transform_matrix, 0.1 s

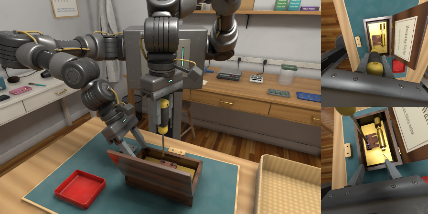R 525 -85 82, 21 54 -82, 93 -36 0, 59. L 542 -10 217, 0 0 -100, 75 -66 0, 33. Camera 1002 -7 488, -88 -2 -47, -1 100 -1
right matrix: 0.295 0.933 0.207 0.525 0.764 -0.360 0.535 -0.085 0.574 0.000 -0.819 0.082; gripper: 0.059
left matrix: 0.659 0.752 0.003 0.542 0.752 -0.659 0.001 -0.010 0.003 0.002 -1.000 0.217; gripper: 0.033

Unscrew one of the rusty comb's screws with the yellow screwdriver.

right matrix: 0.296 0.933 0.204 0.525 0.767 -0.360 0.531 -0.085 0.569 -0.001 -0.822 0.077; gripper: 0.060
left matrix: 0.626 0.780 0.003 0.543 0.780 -0.626 0.001 -0.010 0.003 0.002 -1.000 0.209; gripper: 0.000
